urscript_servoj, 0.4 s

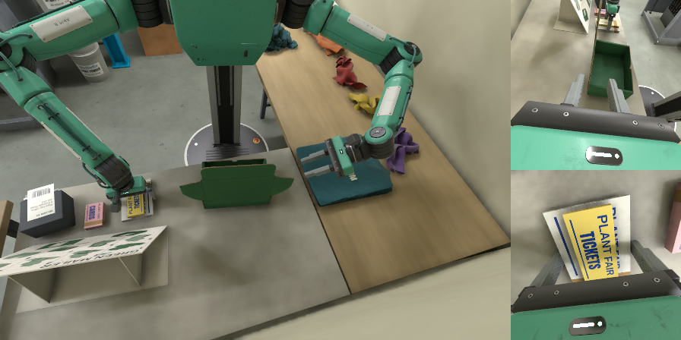R joints 88 54 -122 98 83 -57 38, 547 -357 16, -1 0 -100, 13 -99 0, 110. L joints 71 59 -78 95 136 -58 -75, 599 212 247, 0 -86 -50, -100 0 -1, 38. Torso joints 670. Base. Camera 957 -41 863, -50 13 -85, 13 99 8
servoj([1.5345, 0.9494, -2.1278, 1.7116, 1.4550, -0.9991, 0.6680]) # right
rq_move(1) # right
servoj([1.2341, 1.0374, -1.3550, 1.6540, 2.3772, -1.0181, -1.3042]) # left
rq_move(166) # left
set_torso([0.670])
set_base([0.000, 0.000, 0.0000])

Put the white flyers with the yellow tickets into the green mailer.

servoj([1.5339, 0.9500, -2.1274, 1.7109, 1.4557, -0.9996, 0.6665]) # right
rq_move(22) # right
set_base([0.000, 0.000, 0.0005])
